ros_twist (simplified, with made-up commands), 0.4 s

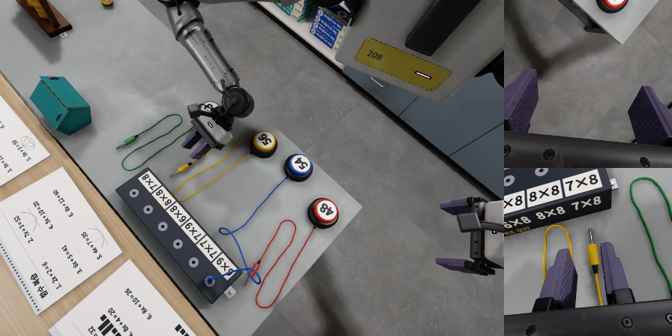R 417 -392 82, 74 -39 -55, -46 -89 0, 28. L 454 170 291, -5 -31 -95, -99 -11 8, 94. Base. Camera 728 -180 775, -43 -6 -90, -40 91 13

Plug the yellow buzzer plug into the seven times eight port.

right_twist: {linear: {x: -0.002, y: 0.000, z: -0.013}, angular: {x: 0.00, y: 0.00, z: 0.00}}
right_gripper: {position: 0.028}
left_twist: {linear: {x: 0.000, y: 0.000, z: 0.000}, angular: {x: 0.00, y: 0.00, z: 0.00}}
left_gripper: {position: 0.094}
cmd_vel: {linear: {x: 0.000, y: 0.000}, angular: {z: 0.000}}
